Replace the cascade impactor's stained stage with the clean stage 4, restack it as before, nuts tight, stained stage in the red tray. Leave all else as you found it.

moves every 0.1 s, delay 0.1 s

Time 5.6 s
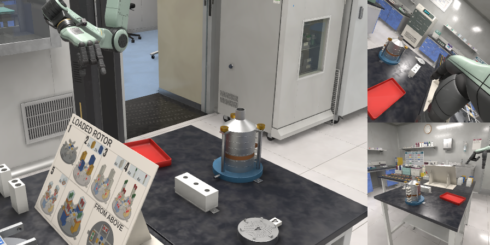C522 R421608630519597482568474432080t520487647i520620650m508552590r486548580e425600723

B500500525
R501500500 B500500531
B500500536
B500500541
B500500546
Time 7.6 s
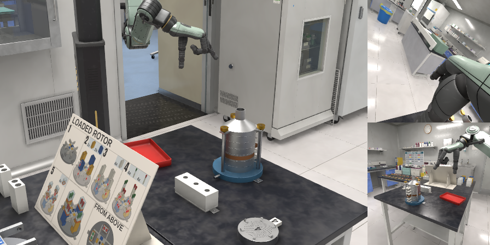C522 R514608671526597502596474505080t520487647i520620650m508552590r486548580e448600736

B500500559
B500500556
B500500552
B500500548
B500500543
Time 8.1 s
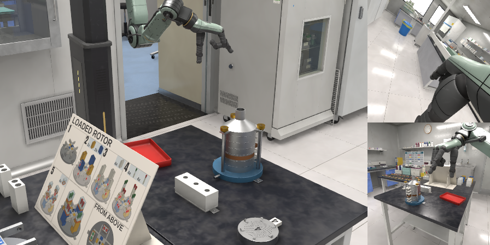C522 R530608693525597507593474526080t520487647i520620650m508552590r486548580e451600742

B500500539
R500499499 B500500534
B500500529
B500500523
B500500517
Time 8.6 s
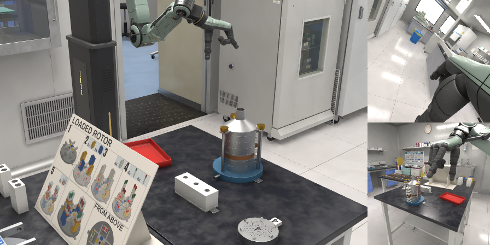C522 R538608708524597510589474538080t520487647i520620650m508552590r486548580e453600746

R499500499 B500500512
B500500506
B502500500
B504500496
B508500492
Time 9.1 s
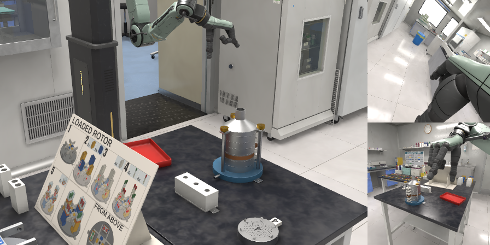C522 R539608711524597511588474540080t520487647i520620650m508552590r486548580e454600747

B512500488
B516500485
B519500482
B523499478
B527499474
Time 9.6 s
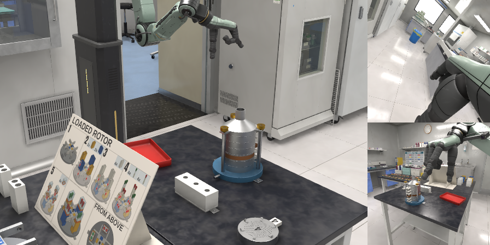C522 R543608710524597510590474536080t520487647i520620650m508552590r486548580e459600750

B531499472
B534499470
B537499466
B540498463
R500500499 B543498459
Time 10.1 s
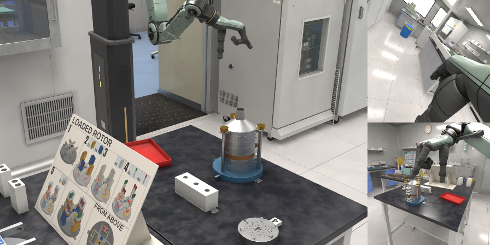C522 R552608707525597507593474524080t520487647i520620650m508552590r486548580e472600757

B546498458
B549498456
B552498453
R500501500499501500500 B554497450
B556497448
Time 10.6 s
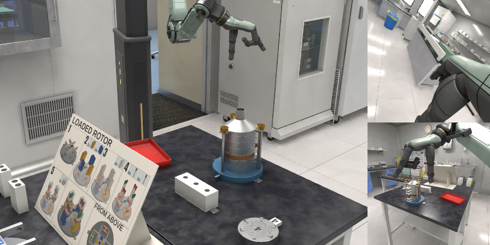C522 R563608700526597502596474508080t520487647i520620650m508552590r486548580e493600763

R500500500500500500500 B558497447
B560497445
B562496443
B563496442
B564496443
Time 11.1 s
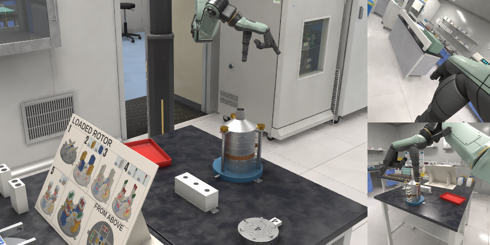C522 R575608689526597496596474486080t520487647i520620650m508552590r486548580e521600766

B565496442
B565496440
B566496439
B567496439
R500500499 B567496439
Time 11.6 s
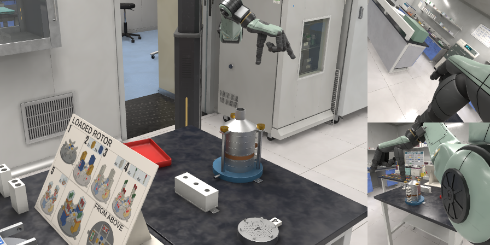C522 R587608675524597490590474464080t520487647i520620650m508552590r486548580e551600763

B566496439
B565496440
B565496441
B564496442
B563496442
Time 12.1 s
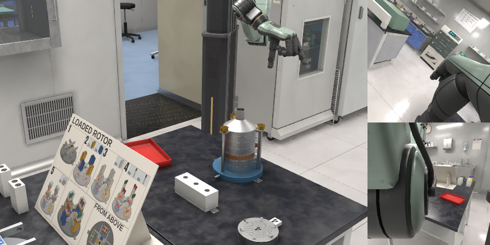C522 R594608658521597485579474444080t520487647i520620650m508552590r486548580e580600752

B561496444
B560496446
B558496448
B556497450
B554497454
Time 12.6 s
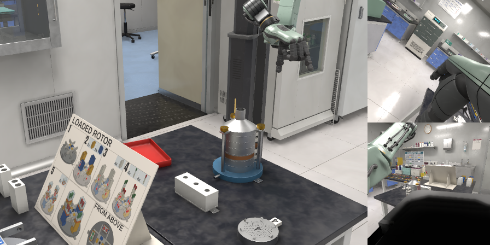C522 R596608641517597480564474428080t520487647i520620650m508552590r486548580e604600736

B552497455
B549497457
B546498461
B543498465
B541498466
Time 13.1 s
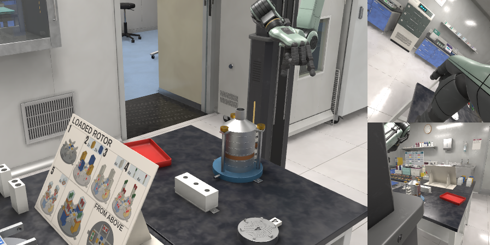C522 R596608627513597478551474418080t520487647i520620650m508552590r486548580e620600718

R500500500 B537499469
B534499473
B530499475
B527499479
B523500483
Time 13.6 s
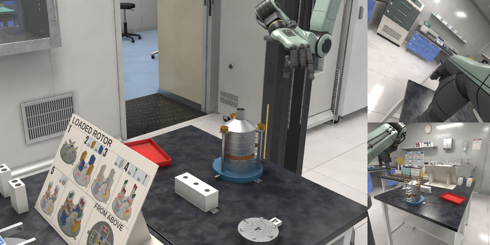C522 R594608618510597476540474412080t520487647i520620650m508552590r486548580e630600704

R501500501 B520500486
B516500487
B512500489
B508500492
B505500495
